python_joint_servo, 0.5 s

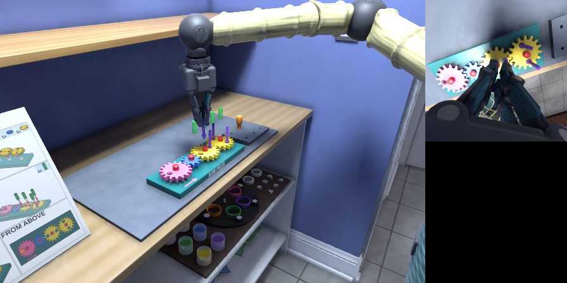R joints 111 38 76 99 104 89 -89, 757 -132 155, 0 -6 -100, -53 -85 5, 7. Torso joints 565. Base. Camera 215 474 491, 57 -69 -45, -77 -64 0
arm.servo_j([1.930, 0.656, 1.324, 1.725, 1.820, 1.558, -1.559])
arm.gripper.move(0.007)
torso.move(0.565)
base.move(0.000, 0.000, 0.000)

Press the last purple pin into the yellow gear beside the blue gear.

arm.servo_j([1.893, 0.631, 1.302, 1.735, 1.780, 1.507, -1.563])
arm.gripper.move(0.000)
base.move(0.000, 0.000, 0.001)
